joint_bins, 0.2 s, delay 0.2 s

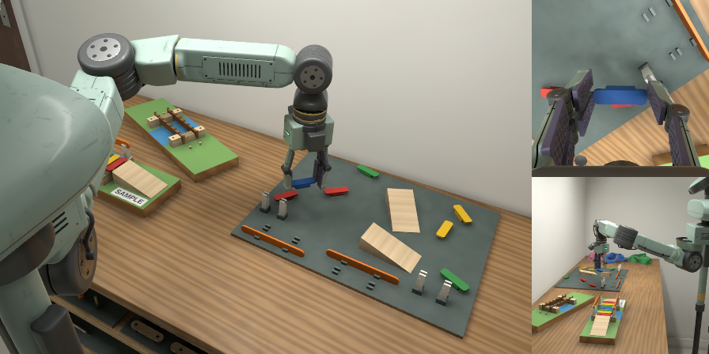R joints -27 110 87 99 70 90 -115, 682 -213 110, 1 0 -100, -67 74 0, 57. Torso joints 619. Base. Camera -66 -453 693, 74 32 -60, 41 -91 2

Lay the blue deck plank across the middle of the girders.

118 127 122 123 127 136 135 101 127 128 128 128
